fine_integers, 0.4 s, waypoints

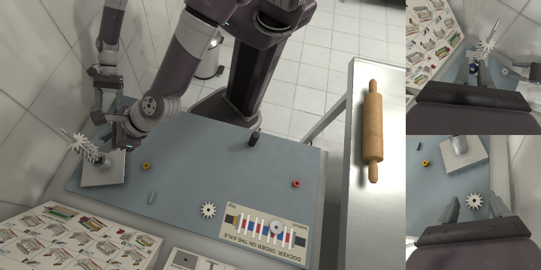R 583 -64 77, 51 54 -67, 72 -69 0, 67. L 646 194 290, 65 -37 -67, -50 -87 -1, 22. Base. Camera 593 533 849, -26 -33 -91, -80 61 1
58339,-6366,7690,-24015,-10301,-10655,6668,64563,19385,28958,26011,-7004,11682,2214,0,0,0

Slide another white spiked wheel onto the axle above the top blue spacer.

58340,-6404,7691,-24016,-10301,-10652,6668,69035,12092,36140,25803,-7277,11588,1909,6,1,-3
